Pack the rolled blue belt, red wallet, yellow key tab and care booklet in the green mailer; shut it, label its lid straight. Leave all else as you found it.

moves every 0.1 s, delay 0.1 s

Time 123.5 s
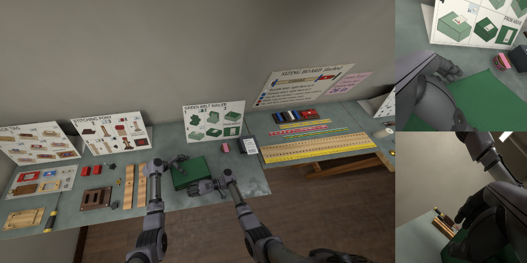C561 R491716263422562493442424471030t515524624i522569625m505569625r487570622l467571609e557653218 L482707302583550475493465407096t516512623i526395624m505394625r484395622l460397603e459650216 E488562

R510480480492500497500 L501508496516500505500r500499500
R513472483487500496500 L501508496515500504500
R515469490485500496500 L500507498512500503500r500499500
R515468496485500496500 L499506500509500503500
R514471501486499496500 L499504502506500502500
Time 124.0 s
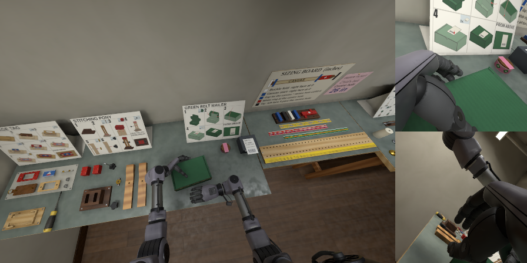C561 R497705255425564485439423481030t515524624i522569625m505569625r487570622l467570609e563652204 L482711301579560489495488401096t515512623i526395624m505394625r484394622l460397603e461651209 E488562

R513475503488499497500 L499503502504500501500
R508485503493500499500
R503495501497500500500
Lt498497501
Lt498497501
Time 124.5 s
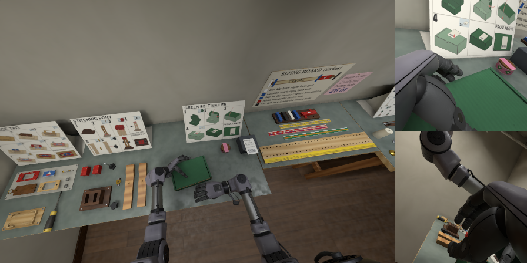C561 R502695255428564474435424493030t515524624i522569625m505569625r487570622l467570609e568651201 L482712301578562492495493400096t515514622i526395624m505394625r484394622l460397603e461651209 E488562

R500500500 Lt498496501 E498500
E482500
E452500
Lt498496501 E418500
E394500
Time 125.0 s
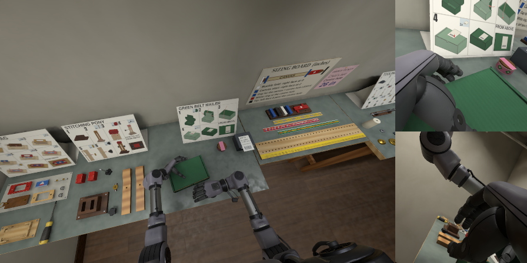C561 R501695255430564469436424489030t515524624i522569625m505569625r487570622l467570609e570651206 L478712300578562497501493400096t515514622i526395624m505394625r484394622l460397603e463651206 E482562

Lt498495501 E387500
E402500
E432500
hold
hold
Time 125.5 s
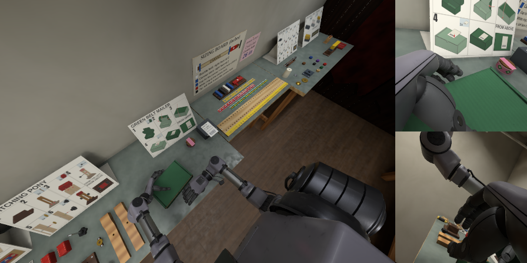C562 R490701247453564439449424459030t515524624i522569625m505569625r487570622l467570609e574656238 L448717275570562535550493413096t515512623i526395624m505394625r484394622l460397603e480656186 E453562

Lt498495501
hold
Lt498494501
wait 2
Lt497497500
hold
R501500500500501500500m500499500r500499500l500499500 Lt497498500
R507503502501505496500t500504500i500497500m500497500r500496500l501496500 L497496502t497497500
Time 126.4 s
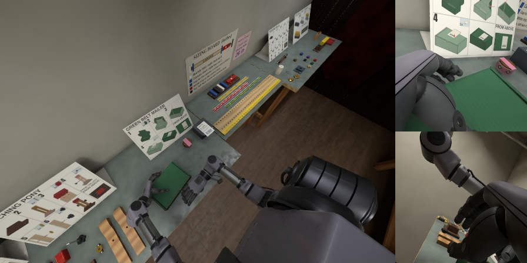C562 R489701247456564437451424457030t515524624i522569625m505569625r487570622l467570609e574656242 L445717272568562539554493416096t515510623i526395624m505394625r484394622l460397603e482656185 E452562

R516506505501511490500t500506499m500498499l501497500 L495490502t497496501
R525510507502517484500t500499500i500499500m500499500r500499500l500499500 L493485501t499499501
R532513509502521480500t500501500i500499500m500499500r500499500l500499500 L493483499t502503500
R534515509503523478500t501507499i500496499m500498500 L490480496t502505500
R534515510503524477500t500499500i500499500m500500501 L487477493
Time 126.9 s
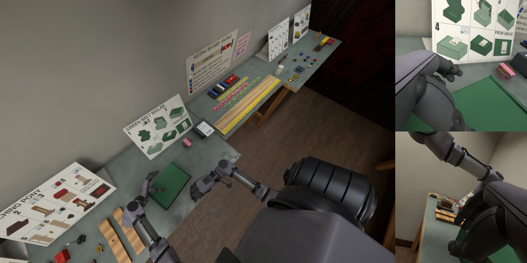C562 R502707251461578452421444474022t515528624i522566625m505566625r488566622l468567609e593649235 L442710272568562539554494416096t514510623i526395624m505394625r484394622l460397603e482656184 E452562

R534513511503525478500t500499500m500500501 L484475488500499501500
R534512513503525478500 L484474485500499503500
R535510517504526478500m500499499 L486476479499498505500
R532508520504526479500 L487479475498497508500
R533505525504527480500 L489482470498496510500
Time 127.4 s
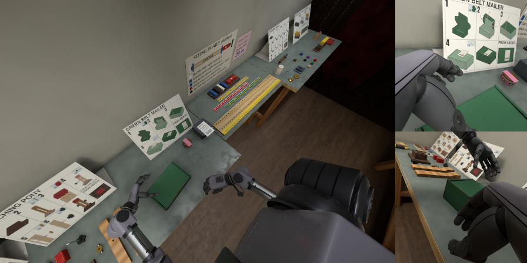C562 R520713260477593470403480513023t515528624i522566625m505565625r488566622l468567609e606637223 L433697263561568540557497418096t515512623i526395624m505394625r484394622l460397603e482658176 E452562

R532501529504527482500 L491485469498495512500
R532497534505528483500 L491486468497495513500
R532494539506530483500 L492486467497494513500
R532493541508531485500 L491486467497494513500
R532493540510530486500 L492487467497495513500
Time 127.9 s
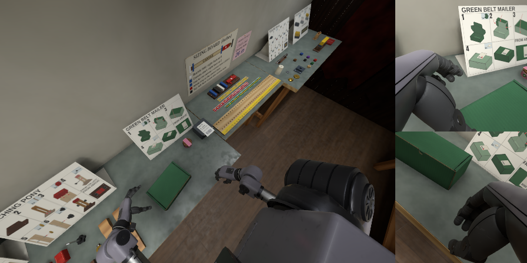C562 R537711279494599485419504559023t515528624i522566625m505565625r488566622l468567609e610631217 L428690246540582542565507424096t515512623i526395624m505394625r484394622l460397603e490657161 E452562

R532495536512529488500 L492487469497495513500
R532497535515529488500 L491487468497495514500
R533499530517528489500 L492487468497495513500
R532501528519528490500 L492487467497495513500
R532502526520527491500 L492487467497494514500
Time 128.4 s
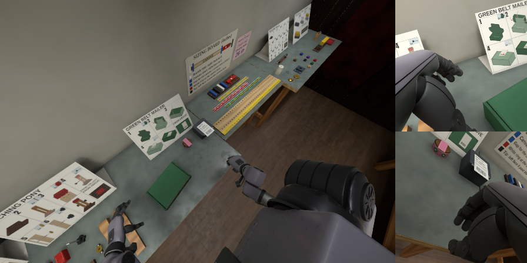C562 R553710295509599506454499589023t515528624i522566625m505565625r488566622l468567609e610630216 L423684231518590540568518429096t515512623i526395624m505394625r484394622l460397603e495655148 E452562

R530503525521526492500 L492488468496494514500
R531502526522525492500 L492488468496494513500
R530501528523525493500 L491488467497495513500
R529498530525523497500 L491488468497495513500
R528494533528520502500 L491488468497494514500
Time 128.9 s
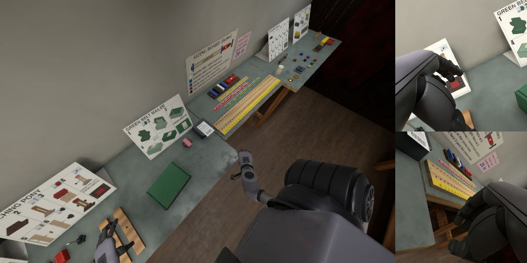C562 R569710309529590532495468595023t515528624i522566625m505565625r488566622l468567609e609634221 L418677214492593535569530435096t515512623i526395624m505394625r484394622l460397603e499648130 E452562

R525489535529514506500 L493488470497494513500
R519486534529508510500 L494490472497495512500
R513486530525503511500 L493492477498496510500
R509487523520500509500 L495495483498497507500
R505492513512499505500 L497497491499498504500
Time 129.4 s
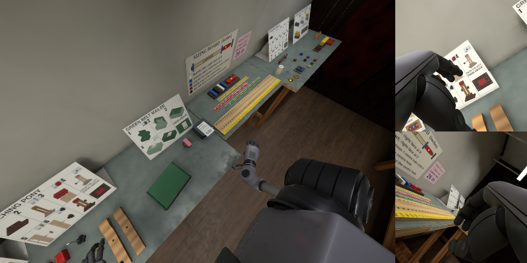C562 R579703327525571566518430569023t515528624i522566625m505565625r488566622l468567609e610638235 L413672199470591529567542439096t515512623i526395624m505394625r484394622l460397603e499636112 E452562

R501497505
hold
hold
R500500500
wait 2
B499500501
B497498505
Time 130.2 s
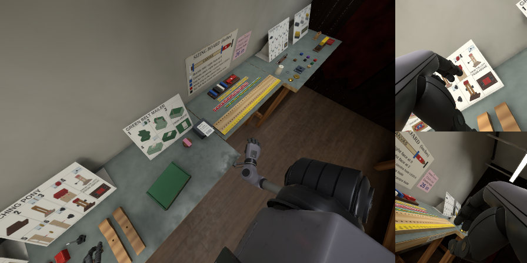C562 R580702330523567571520426564023t515528624i522566625m505565625r488566622l468567609e611638238 L413671198468590528567543440096t515512623i526395624m505394625r484394622l460397603e499634109 E452562

B492495514
B486491524
B481487533
B476483541
R500500500500500501500 L501500500 B471479550
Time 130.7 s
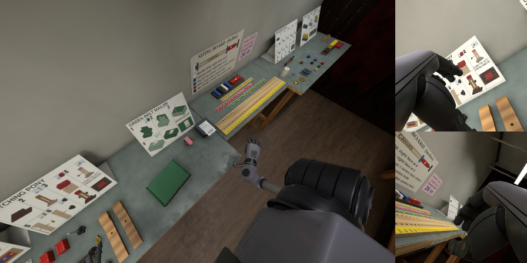C562 R580699333521567571518426564023t515528624i522566625m505565625r488566622l468567609e614636243 L416669197467590528568543441096t515512623i526395624m505394625r484394622l460397603e507631110 E452562

R501500500 B467476559
B464474565
B461472570
B458469575
B456466580
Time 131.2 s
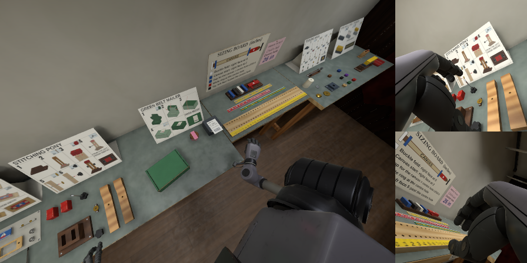C561 R579697338519567572517426565023t515528624i522566625m505565625r488566622l468567609e617634250 L419666199467590527570543443096t515512623i526395624m505394625r484394622l460397603e514629113 E452562

B455466582
B454465584
B453464586
B453465585
B453465584
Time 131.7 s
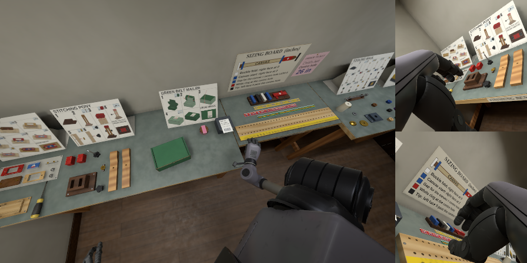C562 R584698337521567571519426564023t515528624i522566625m505565625r488566622l468567609e617635246 L420668201468590528569543441096t515512623i526395624m505394625r484394622l460397603e507630114 E452562

B455466581
B458468577
B460470574
B463473566
B466476560
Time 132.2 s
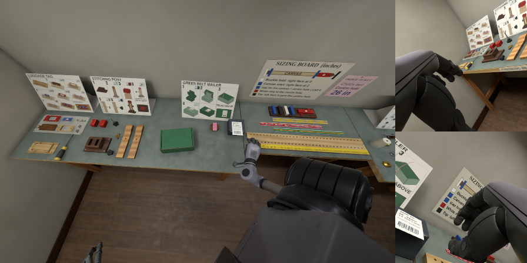C562 R581699335520567572518426564023t515528624i522566625m505565625r488566622l468567609e615636244 L418669198467590528569543442096t515512623i526395624m505394625r484394622l460397603e506631112 E452562

B470479553
B474482546
B479486536
B484489529
B490493519
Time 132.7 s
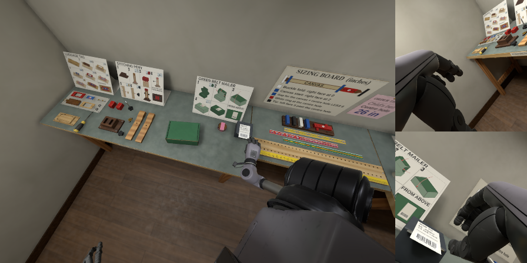C562 R582699336520567572518426564023t515528624i522566625m505565625r488566622l468567609e616636246 L419669199467590527569543442096t515512623i526395624m505394625r484394622l460397603e509631113 E452562

B495497508
hold
hold
hold
hold
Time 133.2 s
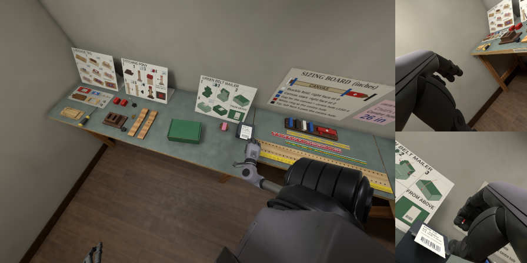C562 R579698334523567571521426564023t515528624i522566625m505565625r488566622l468567609e610634241 L411667203468590529567543439096t515512623i526395624m505394625r484394622l460397603e496630114 E452562

hold
hold
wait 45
R501512507
R502526514
R502536521
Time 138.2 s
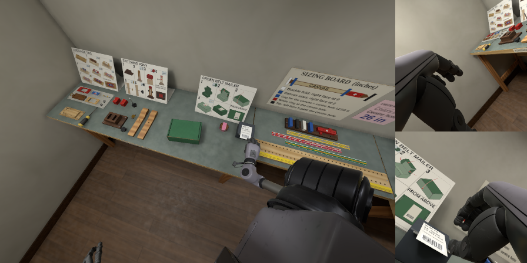C562 R580701335523567571521426564023t515528624i522566625m505565625r488566622l468567609e609635242 L412668203468590528567543439096t515512623i526395624m505394625r484394622l460397603e497630114 E452562

R503537524
R505528524
R506516522
R506507520
R505503518
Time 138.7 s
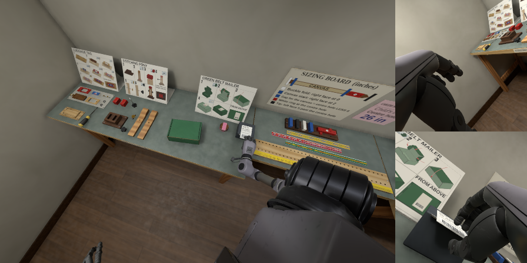C562 R582715347523567571521425563023t515528624i522566625m505565625r488566622l468567609e600643254 L412667203468590529567543439096t515512623i526395624m505394625r484394622l460397603e497630114 E452562

R503501511
hold
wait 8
Ri500499500r500499500l500499500
Rt500503500i500496500m500496500r500495500l501495500
Rl501495500
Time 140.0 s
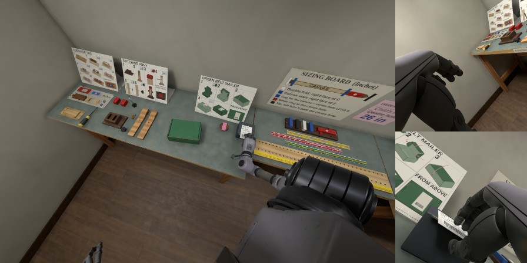C562 R583716351523567571521426564023t515528624i522565625m505565625r488565622l468566609e599643257 L411667203468590529567543439096t515512623i526395624m505394625r484394622l460397603e497630114 E452562

Ri500495500m500496500r500495500l501495500
Rt500503500i500495500m500496500r500495500l501495500
Ri500495500m500496500r500495500l501495500
Rt500503500i500495500m500496500r500495500l501494500
Rt500503500i500495500m500496500r500495500l501494500
